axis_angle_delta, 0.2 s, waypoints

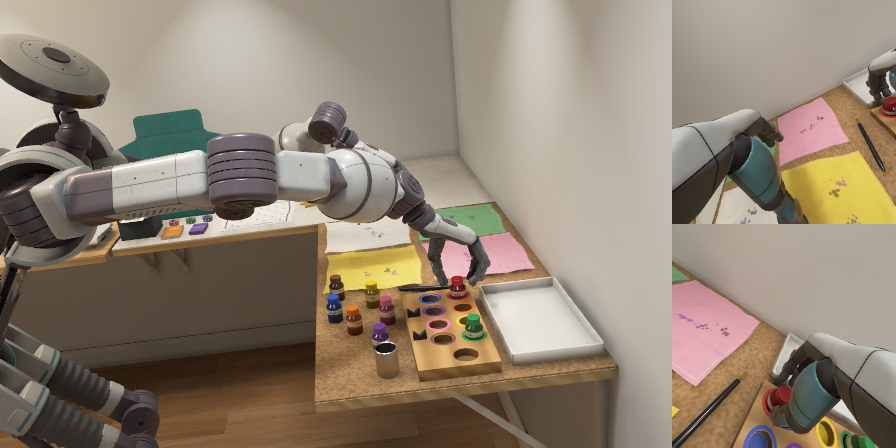R 931 -247 71, 0 1 -100, 98 -21 0, 44, tips 21 26 153, 30 90 155, 6 89 155. L 854 47 187, 0 0 -100, -100 0 0, 119, tips 22 14 152, 30 -130 154, 6 -130 154. Base. Camera 414 -1594 759, 17 92 -34, 97 -23 -13

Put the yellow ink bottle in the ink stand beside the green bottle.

right position: 0.0 0.0 0.6; gripper: 4.3; thumb: 0.0 0.0 0.0; index: 0.0 0.0 0.0; middle: 0.0 0.0 0.0
left position: 0.0 0.0 0.0
